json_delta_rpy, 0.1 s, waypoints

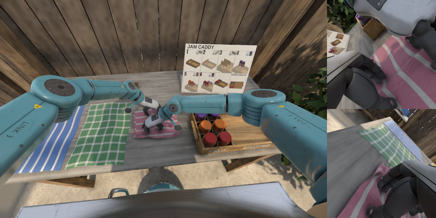R 423 23 816, 0 2 -100, 0 100 2, 43, tips 15 17 124, 21 74 125, 4 75 125. L 530 23 816, 0 -1 -100, -1 100 -1, 43, tips 15 -16 124, 21 -74 125, 4 -74 125. Base. Camera 128 -6 1394, 60 -5 -80, -8 -100 0

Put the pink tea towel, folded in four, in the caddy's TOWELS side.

{"right": {"position": {"x": -0.2, "y": -0.2, "z": -1.4}, "rotation": {"roll": 0.3, "pitch": 0.1, "yaw": -0.5}, "grip": 0.34, "thumb": {"thumb_x": 0.0, "thumb_y": 4.0, "thumb_z": 0.0}, "index": {"index_x": 0.0, "index_y": -6.5, "index_z": 0.0}, "middle": {"middle_x": 0.0, "middle_y": -6.4, "middle_z": 0.0}}, "left": {"position": {"x": -0.2, "y": -0.3, "z": -1.3}, "rotation": {"roll": -0.6, "pitch": 0.1, "yaw": 0.2}, "grip": 0.34, "thumb": {"thumb_x": 0.0, "thumb_y": -5.0, "thumb_z": 0.0}, "index": {"index_x": 0.0, "index_y": 6.5, "index_z": 0.0}, "middle": {"middle_x": 0.0, "middle_y": 6.4, "middle_z": 0.0}}, "base": {"forward": -0.1, "left": -0.1, "turn_left": 0.0}}
